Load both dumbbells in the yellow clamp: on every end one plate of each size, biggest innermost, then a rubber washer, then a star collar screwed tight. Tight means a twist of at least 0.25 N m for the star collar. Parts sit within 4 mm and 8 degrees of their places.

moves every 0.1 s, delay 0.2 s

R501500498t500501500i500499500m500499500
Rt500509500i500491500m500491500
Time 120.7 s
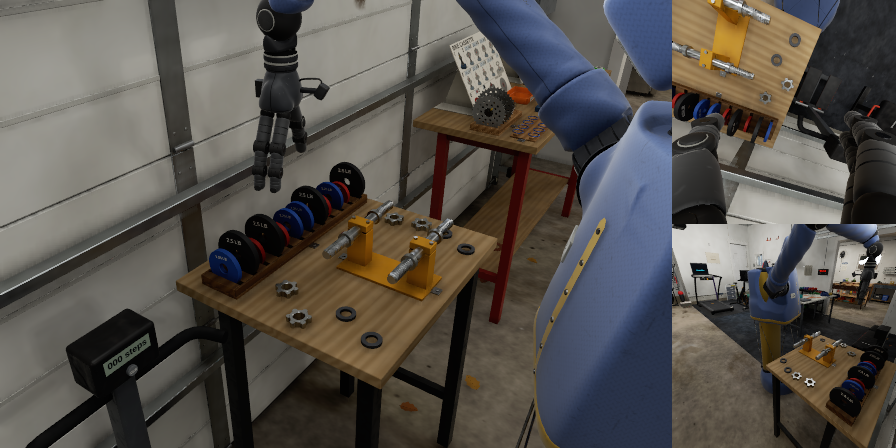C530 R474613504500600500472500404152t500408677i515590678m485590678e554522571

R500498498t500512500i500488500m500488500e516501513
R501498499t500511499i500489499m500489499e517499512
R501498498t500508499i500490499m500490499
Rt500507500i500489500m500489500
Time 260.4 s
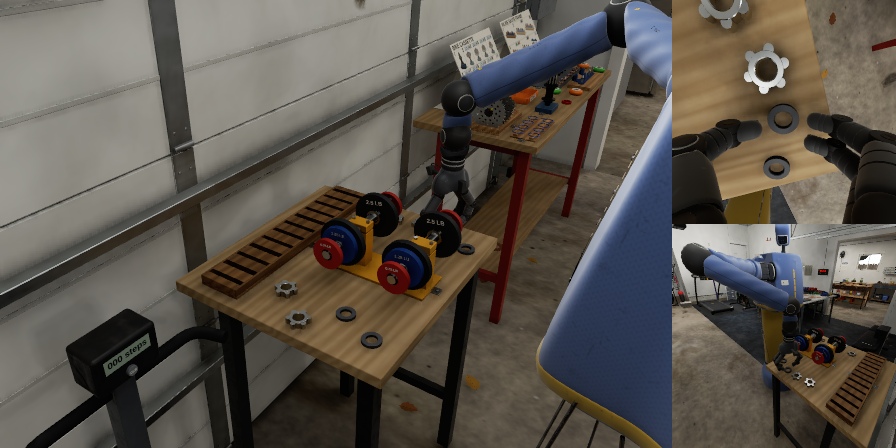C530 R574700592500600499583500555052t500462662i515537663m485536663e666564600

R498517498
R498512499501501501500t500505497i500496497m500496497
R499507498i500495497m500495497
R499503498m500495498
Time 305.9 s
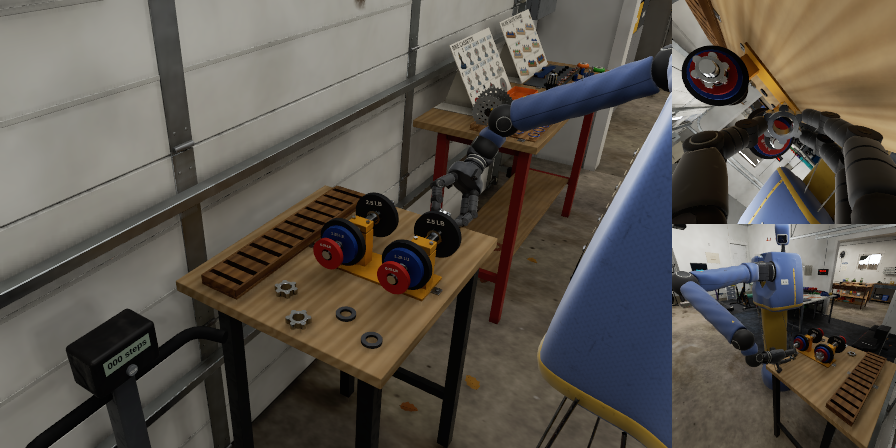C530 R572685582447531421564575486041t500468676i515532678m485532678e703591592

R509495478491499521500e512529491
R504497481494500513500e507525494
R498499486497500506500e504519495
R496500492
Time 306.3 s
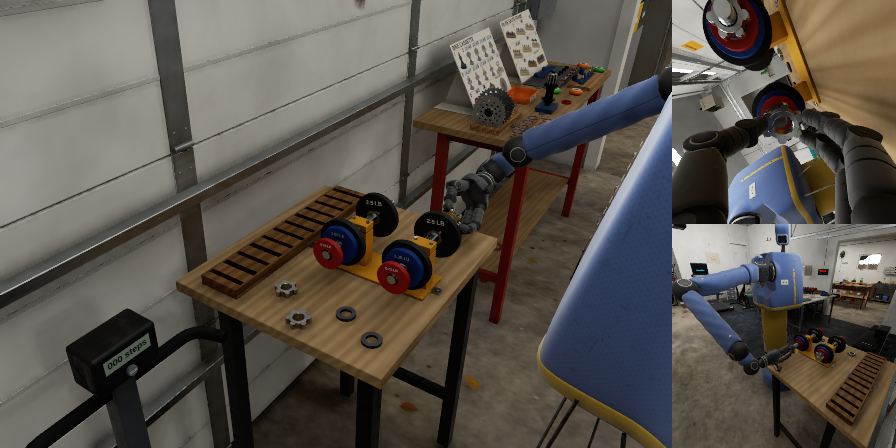C530 R575682573445504417539589478041t500468676i515532678m485532678e707599589

R497500496499501501500
hold
hold
R499499498
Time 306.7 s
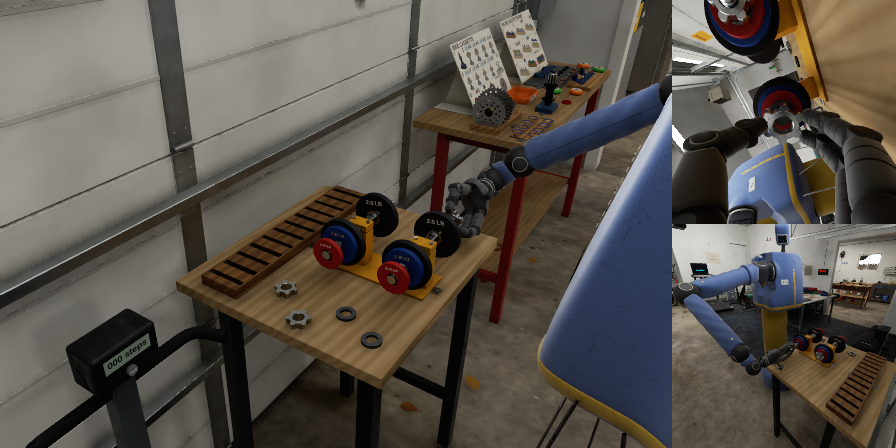C530 R574682571444501417536590477041t500468676i515532678m485532678e708601588

hold
hold
hold
hold
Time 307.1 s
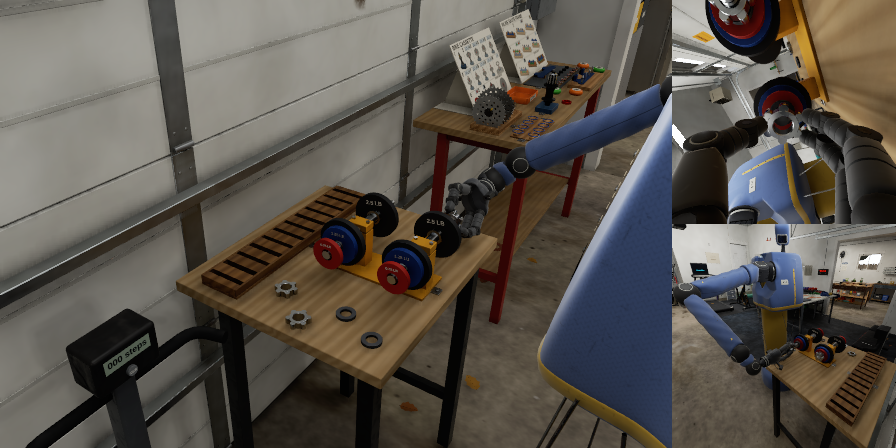C530 R574682571444500417536590476041t500468676i515532678m485532678e708602588

hold
R500500499
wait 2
R497498496
R495498493
R494498491
R496499492
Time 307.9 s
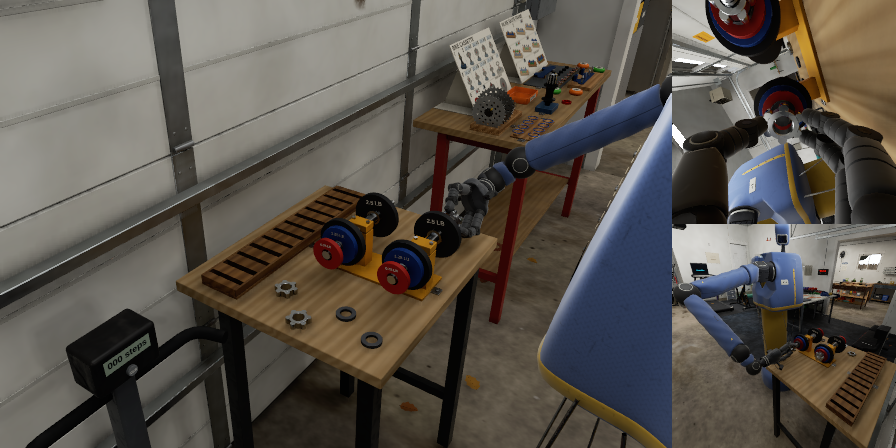C530 R573682570444500417536590476041t500468676i515532678m485532678e708602588

R497500494
hold
hold
R498500497494500492500
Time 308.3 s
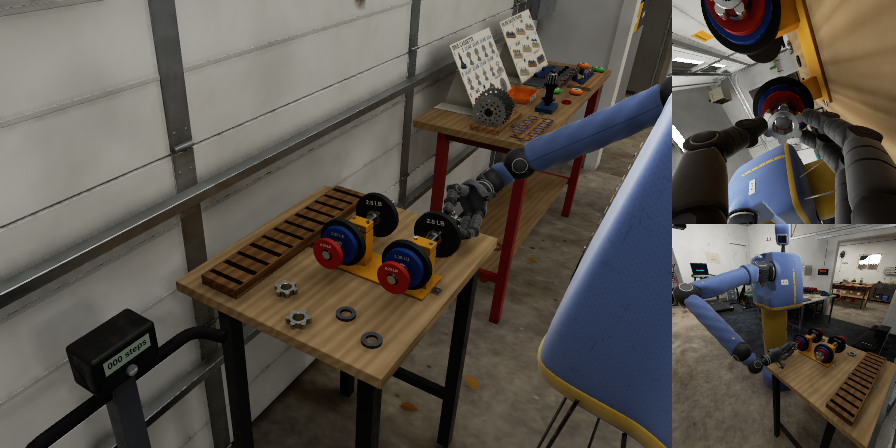C530 R573682568444500417536590476041t500469676i515532678m485532677e708602588

R498500497488500483500
R498500497482500473500
R499499497477500465500
R499499497473501460500
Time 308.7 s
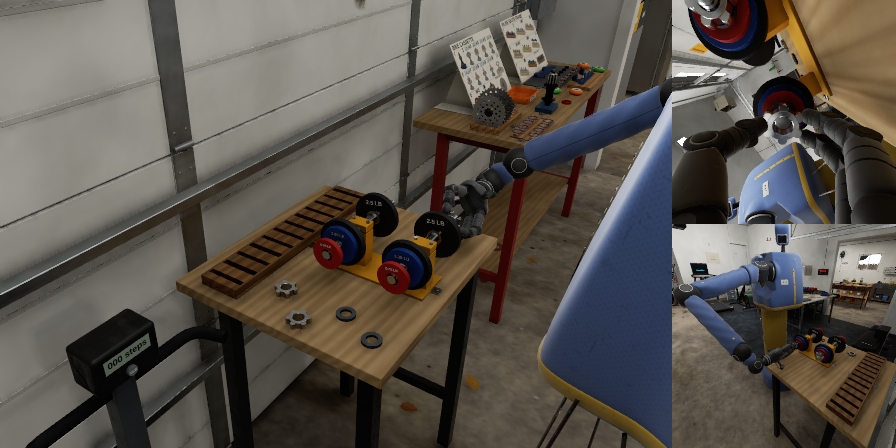C530 R573682568444500417549580467041t500469676i515532678m485532677e708603588

R498499496472501458500
R499499496472500458500
R498499497472500458500
R499499497472501458500i500484496m500484496
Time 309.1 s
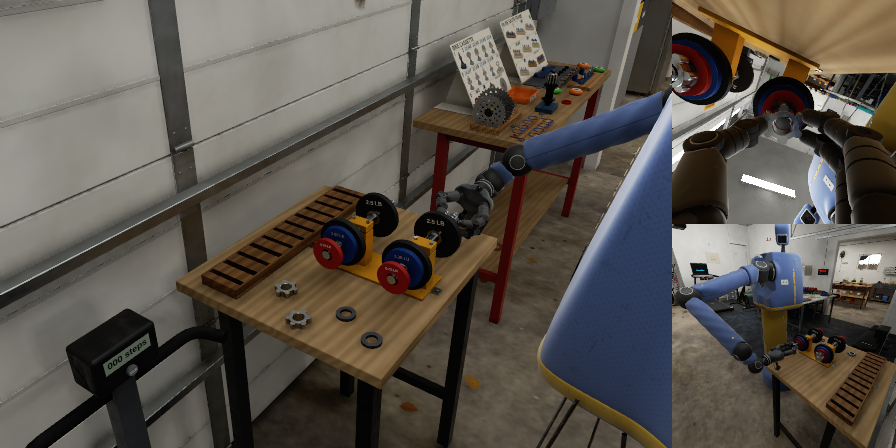C530 R573681568444500417580525446041t500468676i515532678m485532677e710607586

R499499498472501458500
R499499498472500458500
R500499499472500458500
R500499499473501459500
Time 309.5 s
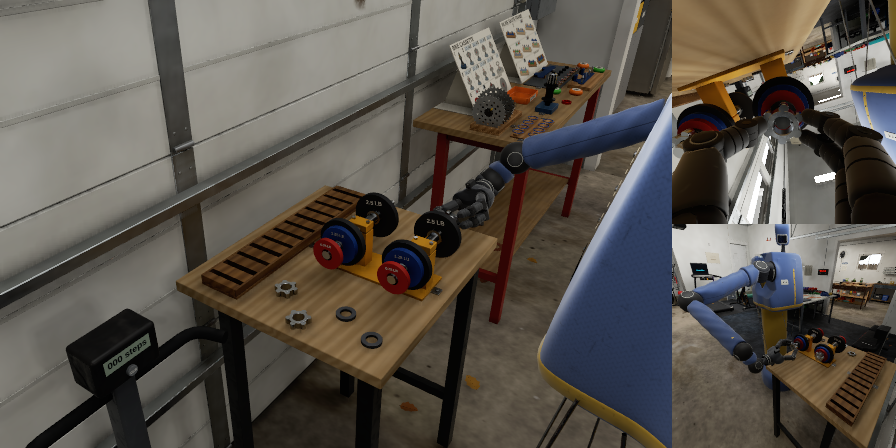C530 R573681568444500417574455450041t500468676i515531678m485531677e711612584

R500499500476501463500
R500500500481500470500
R501500500486500479500
R501500500493500489500
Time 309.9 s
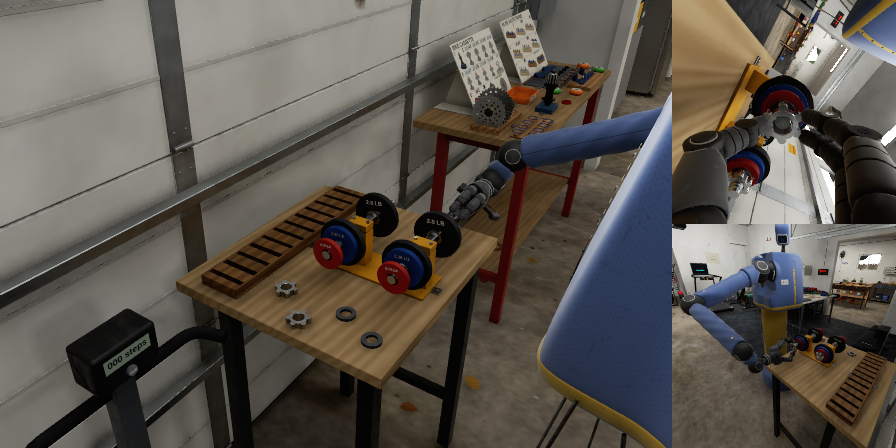C530 R572681568444500417531407479041t500468676i515531678m485531677e711619582

R501500500498500496500
hold
hold
R501498499t500511497i500492498m500492498e500493502
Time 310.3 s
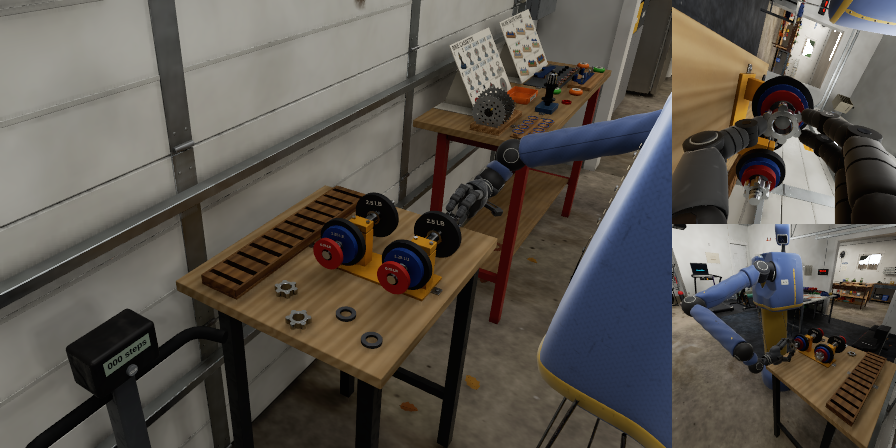C530 R572681568444500417521403486041t500468676i515531678m485531677e711620582

R501495497t500501500i500499500m500499500e502493502
R500492495t500499500i500502500m500502500e503494501
R501490492t500499499i500504500m500504500
R510490485t500500499i500505500m500505500
R519489479t500499499i500508500m500509500
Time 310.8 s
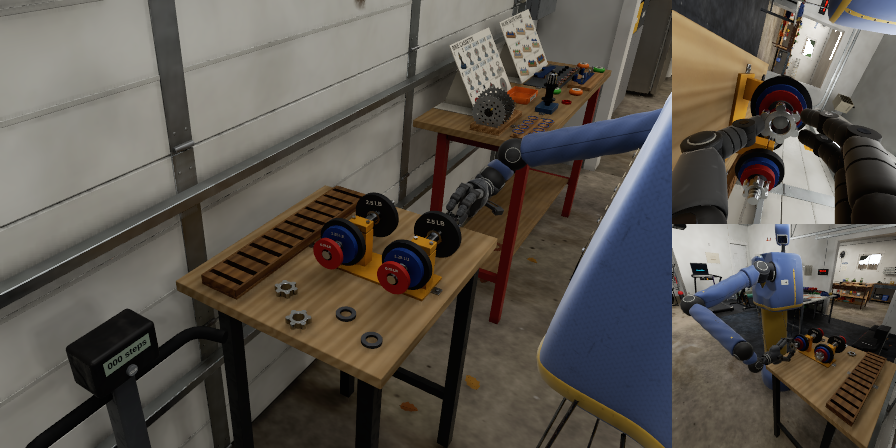C530 R572680568444500417521403486045t500463677i515531678m485531677e712619582

R521481479t500499499i500510500m500510500
R515472485i500509500
R502468495
R490470503t500506500m500502501
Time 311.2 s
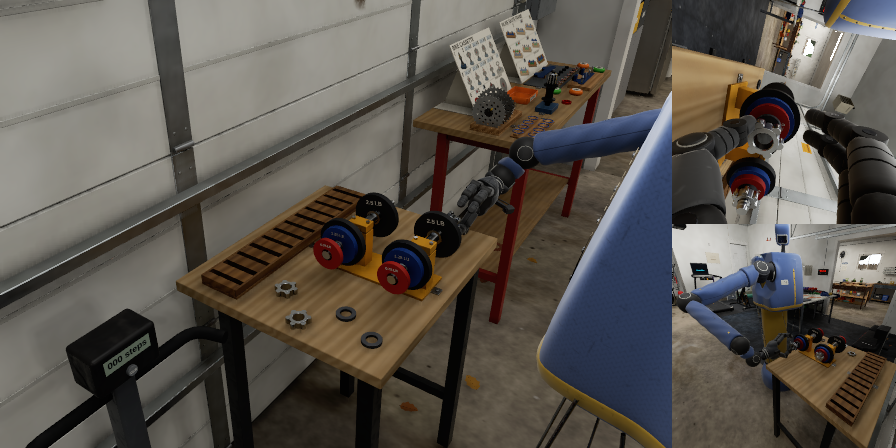C530 R579673561444501417520403485069t500450677i515540678m485541678e723613578

R478478511t500505500
R472488515m500501500
R471503515
R475516512t500497501
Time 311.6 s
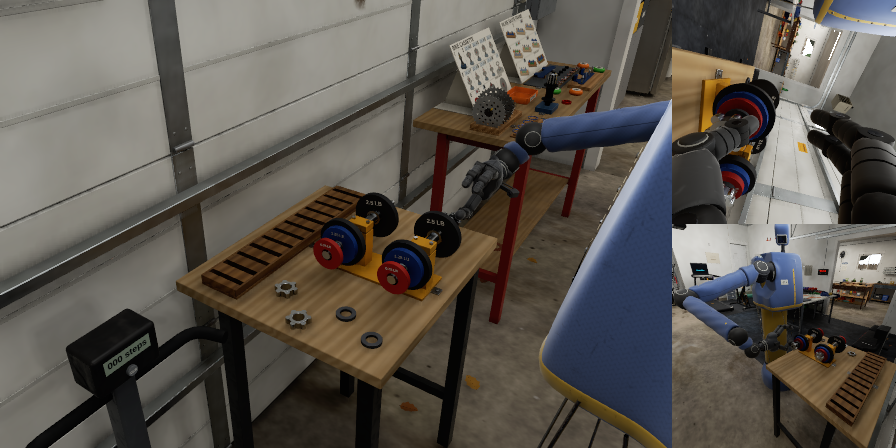C530 R575663563444501417520403486064t500458676i515544678m485544678e720613580

R484526506t500496501
R495531500t500494501
R508531491
R519527483t500493500
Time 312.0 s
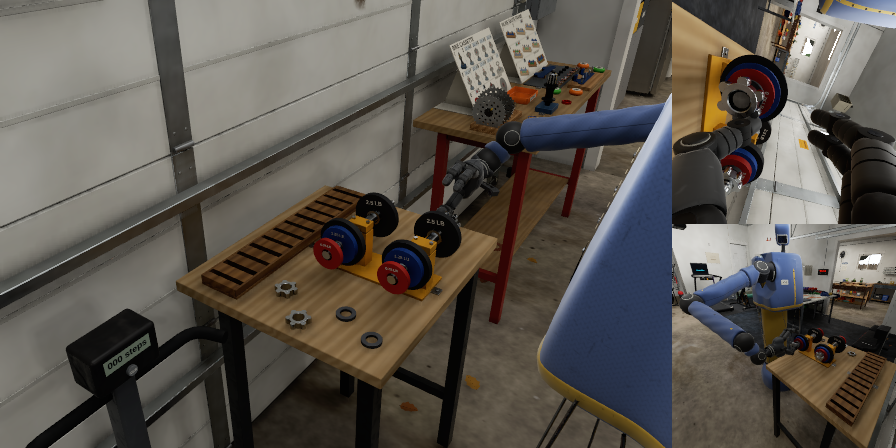C530 R567669569444500417522403485063t500459676i515544678m485544678e710619583

R525513480t500497500
R527499479
R522485482t500502500
R515475486t500505500e522480494
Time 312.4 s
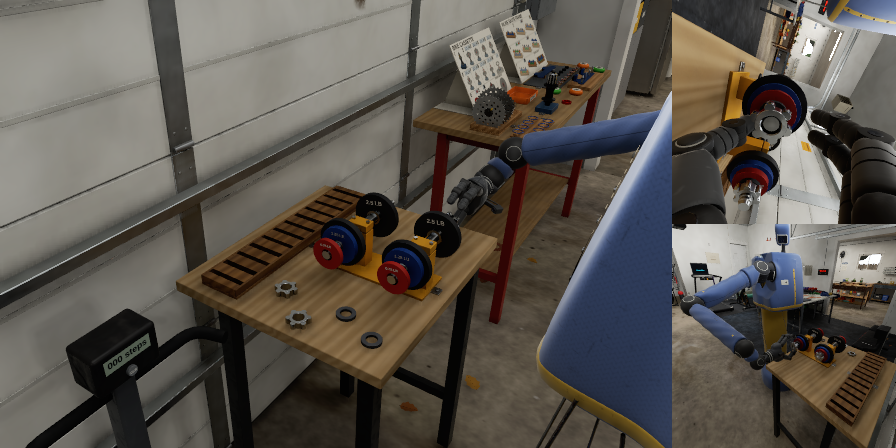C530 R574677564444500417522404485073t500449677i515544678m485544678e718617580

R502469495t500507499e512483498
R491468503t500509499e502490502
R478475512t500510499e489500506
R471488515t500505500e479508509
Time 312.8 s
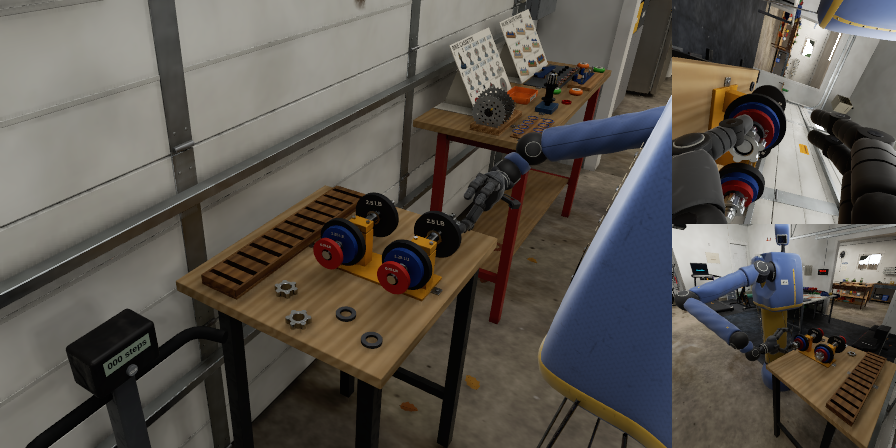C530 R579667559444500417519403486071t500450677i515544678m485544678e724611578

R471503515e474512510
R475516512t500499501e474513509
R484526506t500497501e479512506
R495531499t500495501e487509503
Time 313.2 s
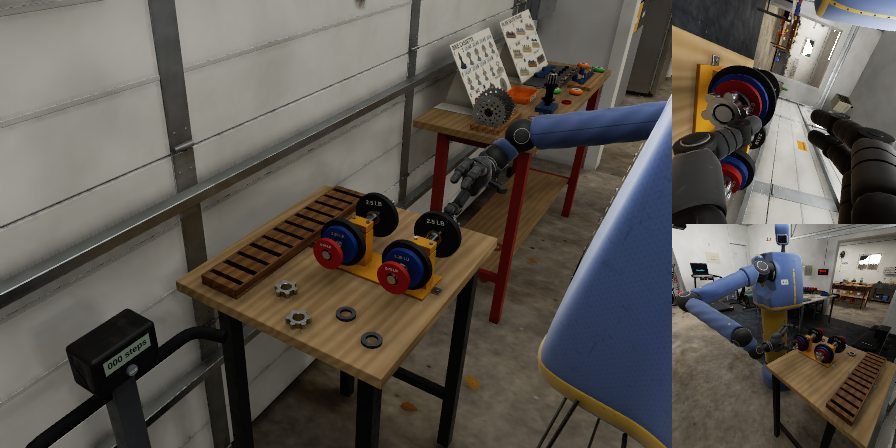C530 R569664566444500417521403486062t500460676i515544678m485544678e714616582

R508530491t500493501
R519526483t500492500
R526513479t500496500
R528499478
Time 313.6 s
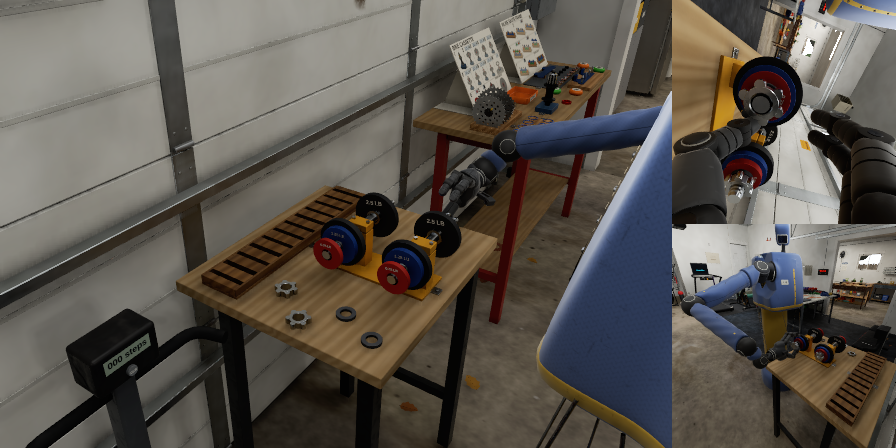C530 R567675566444500417522404485068t500454677i515544678m485544678e712619582

R523485481t500502500
R515475487t500504500
R503469495t500506499
R490468503t500508499
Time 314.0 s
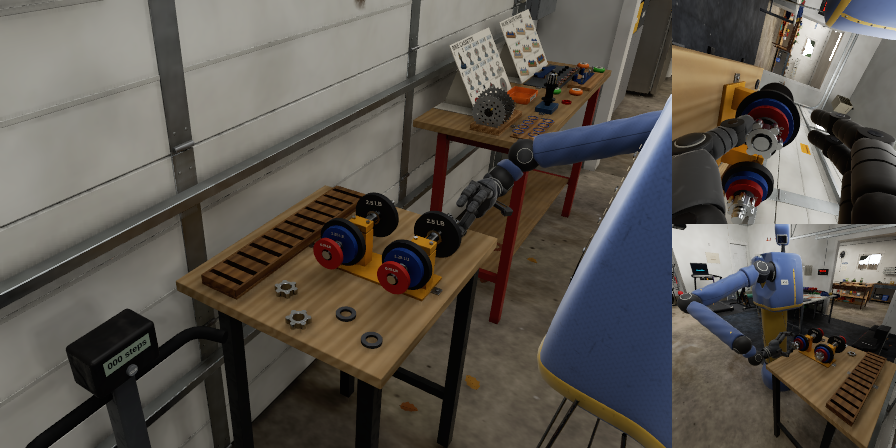C530 R578674559444500417521403485074t500447677i515544678m485544678e722614578

R478474511t500509499
R471487515t500504500
R471503515
R475515513
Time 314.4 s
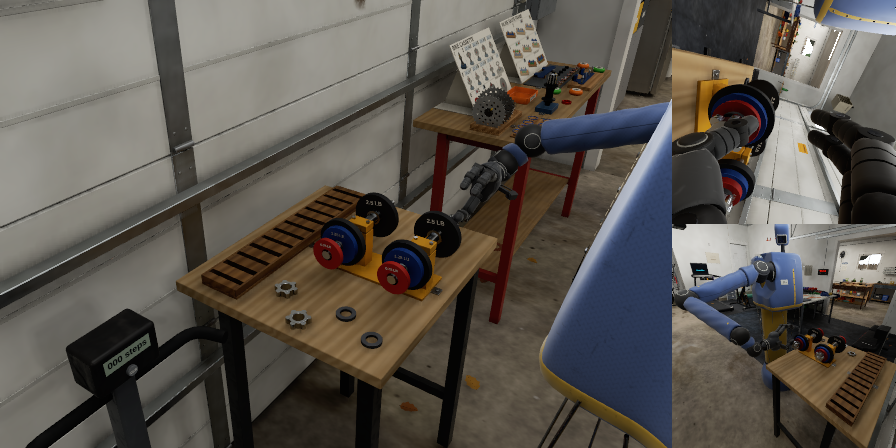C530 R574663561444501417520403485064t500457676i515544678m485544678e719614580

R484526507t500497501
R495531500t500495501
R507531490t500494501
R519526483t500493501
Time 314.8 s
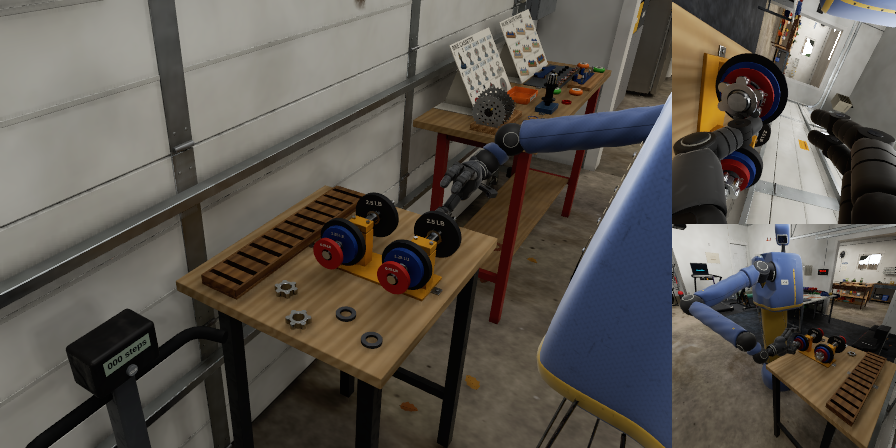C530 R565668566444500417522403486062t500460676i515544678m485544678e711618582

R526512479t500496500
R527498478
R523485481t500502500e526480493
R515475487t500504500
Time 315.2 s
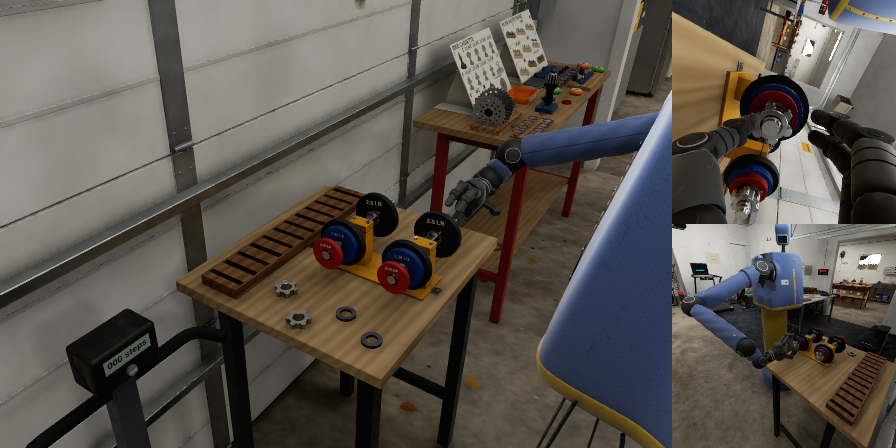C530 R572677561444500417522404485072t500449677i515544678m485544678e717618579

R502469495t500506499
R490468503t500508499
R478474511t500509499
R471487515t500504500
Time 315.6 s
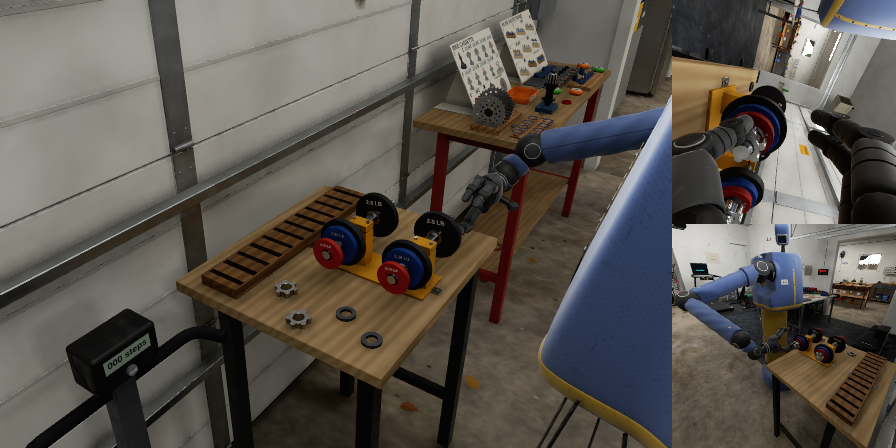C530 R578668556444501417519403486072t500450677i515544678m485544678e723612578

R471503515
R475515513
R485526506t500497501
R495531499t500495501
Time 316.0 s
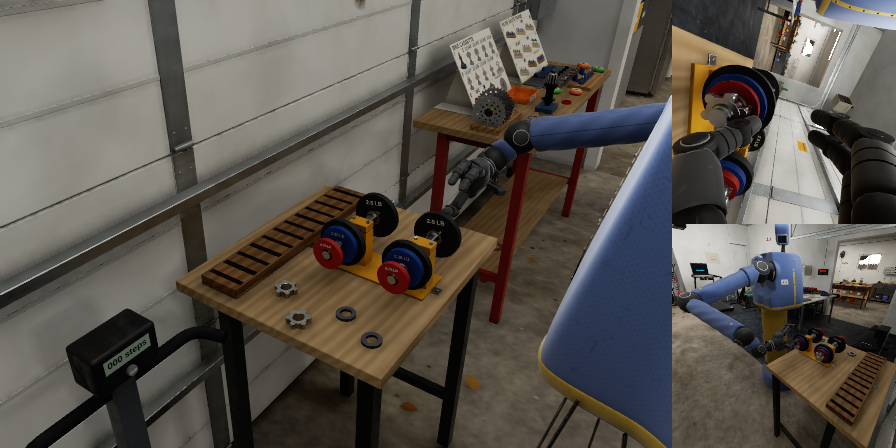C530 R567664563444500417521403485062t500459676i515544678m485544678e713617582

R507531491t500494501
R517527484t500492501
R515515487t500496500
R507506493
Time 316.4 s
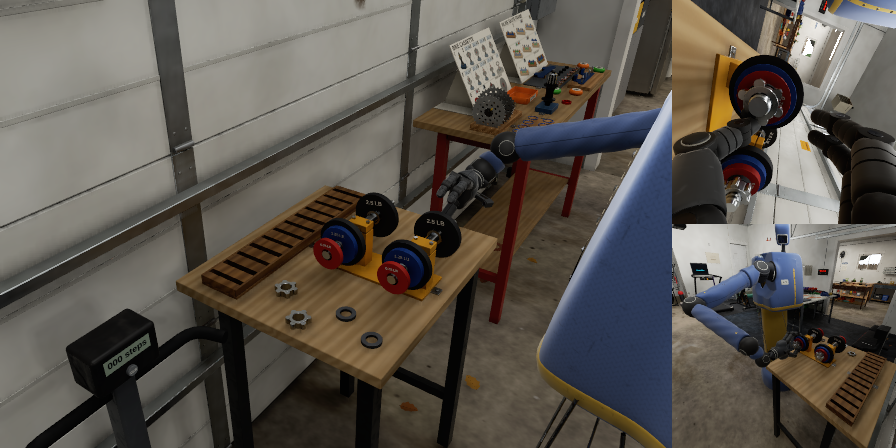C530 R566675564444500417522404485068t500454677i515544678m485544678e711621581

hold
Rt500501499
R500500498t500502499
Rt500502500
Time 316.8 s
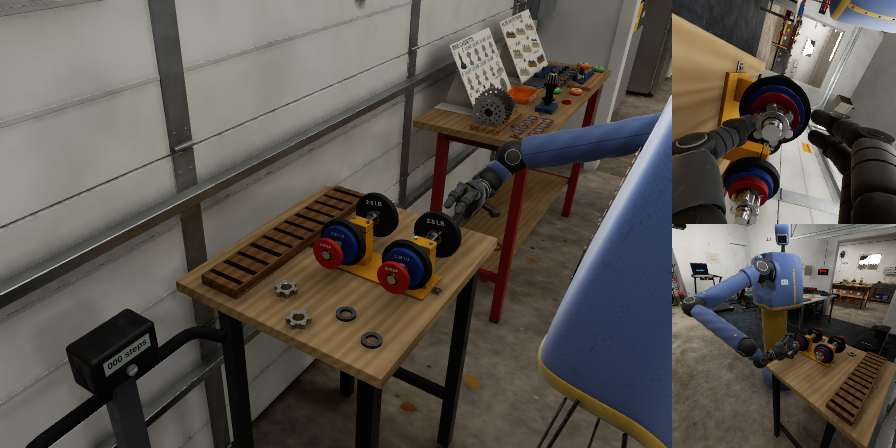C530 R568678561444500417522404485071t500451677i515544678m485544678e712621581

Rt500502500
R501500497t500503500
Rt500503500
hold
Rt500503500
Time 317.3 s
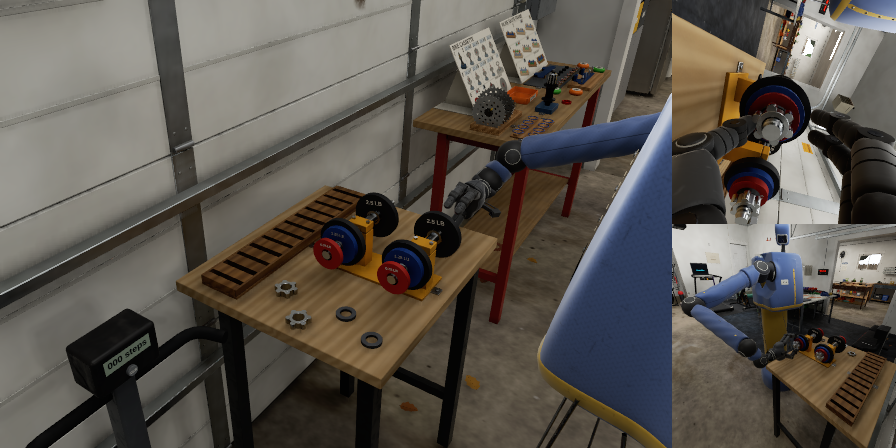C530 R569678561444500417522403485070t500452677i515544678m485544678e713621581

Rt500504500
R500500498t500501500i500492500m500492500
R500501498t500503500i500499500m500498500
R499503499t500509499i500494500m500494500
R499505499t500518497i500491498m500491498
R499506499t500522495i500486497m500486497
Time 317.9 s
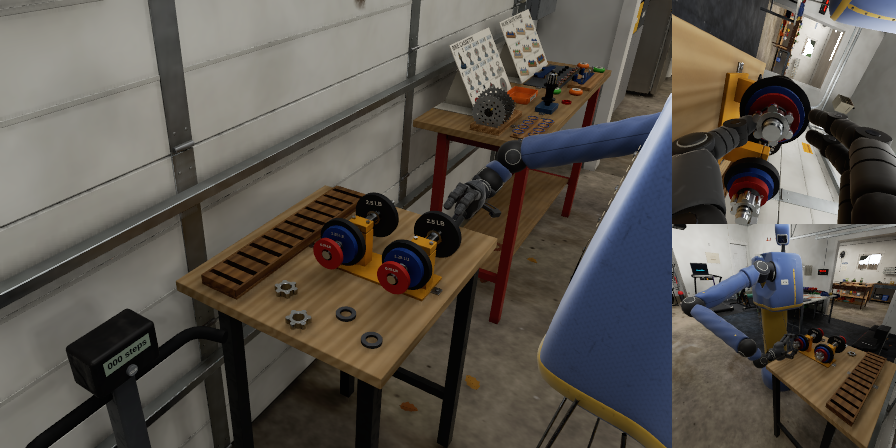C530 R569678561444500417522403485065t500452677i515540678m485540678e713621581

R499505499i500489498
R500502499498500497500t500517496i500490499m500490499
R500500499494500491500t500519495i500489498m500489498
R500500499490500484500i500489498
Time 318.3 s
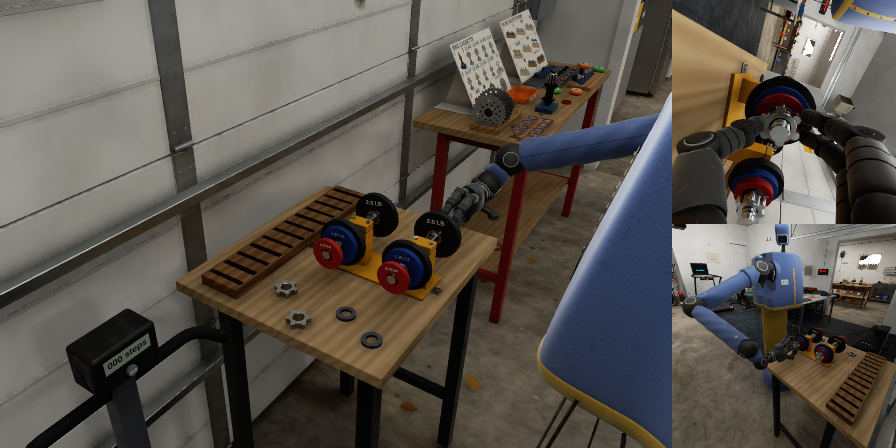C530 R568680562444500417521403486043t500465675i515530676m485530676e711622581

R500500499485500476500t500521494i500487497m500487497
R499500499481500470500e499504499
R499500499479500467500t500520495
R500500499479500467500
